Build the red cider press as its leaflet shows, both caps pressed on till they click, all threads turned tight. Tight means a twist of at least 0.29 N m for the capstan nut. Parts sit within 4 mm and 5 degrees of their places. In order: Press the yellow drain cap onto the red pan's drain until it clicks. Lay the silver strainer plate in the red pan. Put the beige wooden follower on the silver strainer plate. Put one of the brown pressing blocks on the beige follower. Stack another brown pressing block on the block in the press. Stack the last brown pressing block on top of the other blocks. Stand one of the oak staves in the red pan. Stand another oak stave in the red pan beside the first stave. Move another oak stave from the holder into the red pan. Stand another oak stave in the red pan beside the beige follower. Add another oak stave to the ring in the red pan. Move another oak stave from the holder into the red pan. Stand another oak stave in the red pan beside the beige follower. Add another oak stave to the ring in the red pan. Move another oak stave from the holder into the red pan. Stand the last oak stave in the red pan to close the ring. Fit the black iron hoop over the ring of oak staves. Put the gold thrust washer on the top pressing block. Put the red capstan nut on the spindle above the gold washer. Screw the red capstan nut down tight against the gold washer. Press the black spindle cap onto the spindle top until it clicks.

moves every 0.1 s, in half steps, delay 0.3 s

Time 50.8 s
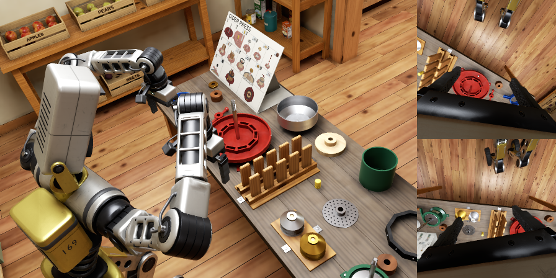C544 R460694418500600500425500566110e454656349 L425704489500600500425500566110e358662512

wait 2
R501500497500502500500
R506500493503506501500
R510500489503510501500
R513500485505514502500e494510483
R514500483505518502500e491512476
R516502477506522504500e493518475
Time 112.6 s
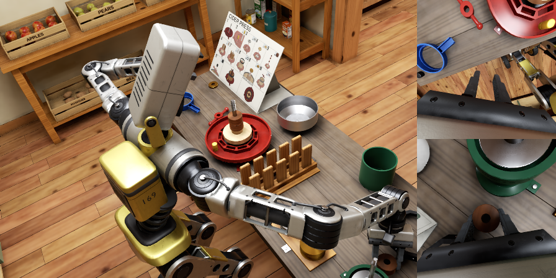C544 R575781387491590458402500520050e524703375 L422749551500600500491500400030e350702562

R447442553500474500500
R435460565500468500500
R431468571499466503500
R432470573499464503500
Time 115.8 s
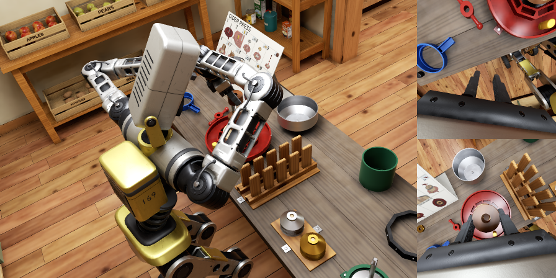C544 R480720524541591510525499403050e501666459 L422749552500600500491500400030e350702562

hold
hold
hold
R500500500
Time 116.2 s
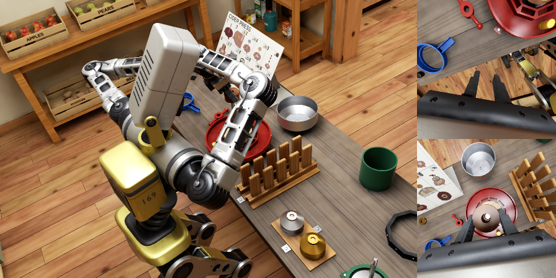C544 R478722528540591513531499405050e498668463 L422749551500600500491500400030e350702562

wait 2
R500512500
R500526500
R500538500
R500548500
R500560500
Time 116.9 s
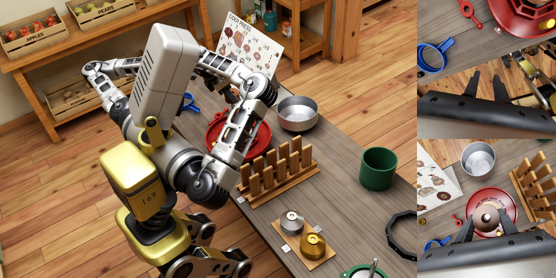C544 R478723528540591513531499405050e498669463 L422749551500600500491500400030e350702562

R500566500
R500554500
R500536500
R500518500
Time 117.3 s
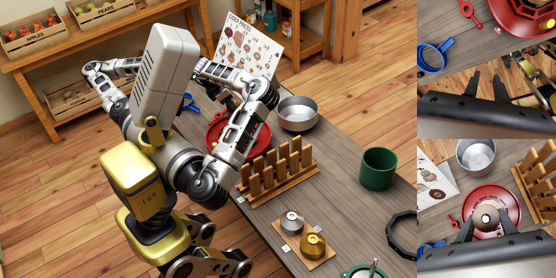C544 R478735528540591512531499405050e500673465 L422749551500600500491500400030e350702562

hold
hold
hold
hold
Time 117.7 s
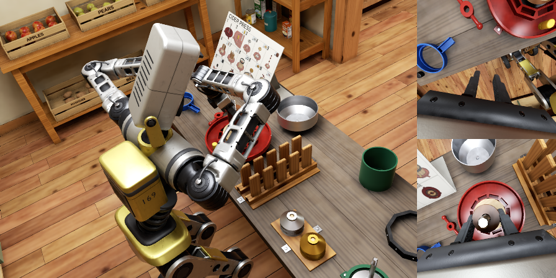C544 R478742529541590513531500405050e500677467 L422749551500600500491500400030e350702562

R500500500500500500500
hold
hold
hold
R500500500500500500520
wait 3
R500490500
R500468500
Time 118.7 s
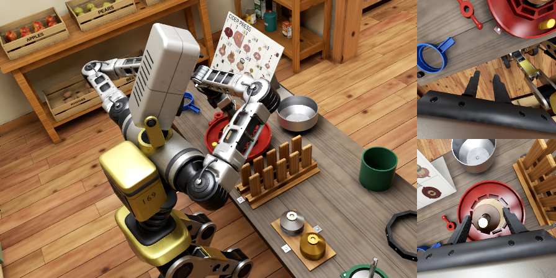C544 R478742529541590513531500405070e500677467 L422749551500600500491500400030e350702562

R502442499
R503416497
R510406489501498502460
R525412473
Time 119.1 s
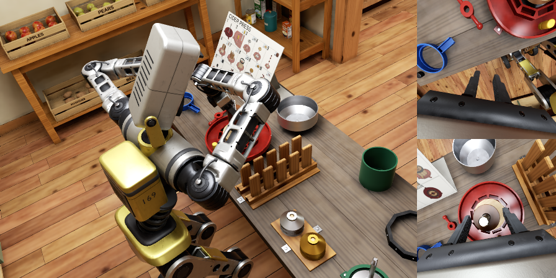C544 R478739529541590513531500405070e500676466 L422749552500600500491500400030e350702562

R542434457498498501500 L507498492500498500500
R557468441498496501500 L527490477500494500500
R567496430499496503500 L549482462500490500500
R572510426499496503500 L568476447501488502500
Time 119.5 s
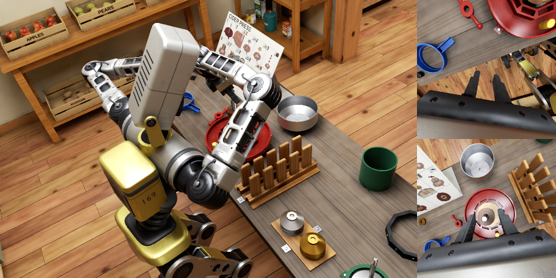C544 R481720525540591514532500405034e502667460 L422749552500600500491500400030e350702562

R570514426499496503500 L577476438500484500500
R571514428499496503500 L582478434500484500500e622456526
R571516428498496501500 L582480434500484500500e622452512
R568522427498496501500 L582484434500482500500
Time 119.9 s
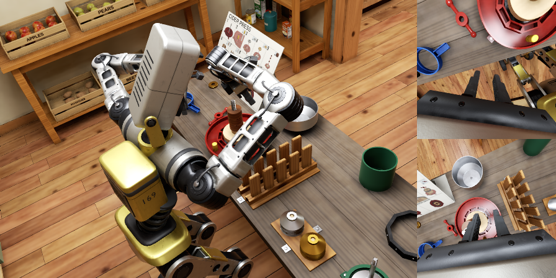C544 R495716511538591515535500406030e514667443 L431745544500600500498500400030e364697568

R567524430499496503500 L582488434499482498500
R569524429499496503500 L584490433499484498500
R569526429498496501500 L584492433500484500500
R567530430498496501500e506532407 L584496433500482500500
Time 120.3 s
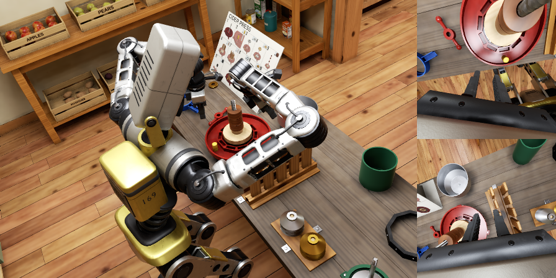C544 R510720495536592515538500408030e525672423 L450741529499600500511500401030e391687571

R565532431499496503500 L582500434499482498500
R565532431499496503500 L582504434499484498500
R565534431498496501500 L582508434499484498500
R566536433498496501500 L582510434499484498500e584496433
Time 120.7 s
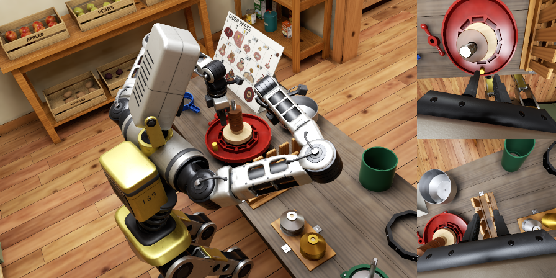C544 R526726479534593516541500409030e528680402 L468739514499600500524500403030e417682565

R566540433498496501500 L582512434499484498500e576498430
R566540433501496502500 L582516434499484498500
R564542433501496502500 L575518442500484500500
R562542434498496501500 L561516455500488500500
